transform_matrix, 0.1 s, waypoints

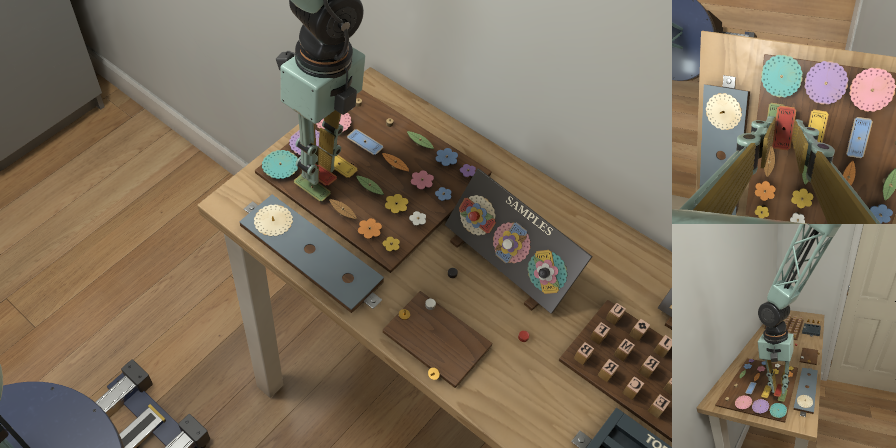R 740 -246 66, -9 0 -100, 100 1 -9, 29. Base. Camera 75 -903 1185, 43 40 -81, 67 -74 -1
matrix: -0.006 0.996 -0.090 0.740 1.000 0.006 0.003 -0.246 0.003 -0.090 -0.996 0.066; gripper: 0.029
base: 0.000 0.000 0.000

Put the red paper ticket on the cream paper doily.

matrix: 0.005 1.000 -0.026 0.649 1.000 -0.005 -0.001 -0.244 -0.001 -0.026 -1.000 0.060; gripper: 0.026
